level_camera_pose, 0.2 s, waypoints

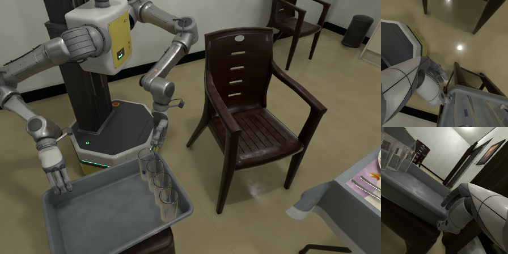R -394 775 510, 23 89 -39, 46 -45 -77, 41, tips 14 22 134, 24 79 135, 6 79 135, -12 80 131. L -90 756 718, -19 59 -78, -5 -80 -59, 41, tips 14 -22 134, 25 -79 135, 6 -79 135, -11 -79 131. Camera 1337, 4 67 74, 100 -7 0
R402694378523589461546455423041t500500500i500500500m500500500r500500500 L478689430481559422495420441041t500500500i500500500m500500500r500500500

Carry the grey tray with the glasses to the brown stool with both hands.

R400687376523589461546455423041 L478681431481563425494423437041i500499500m500499500
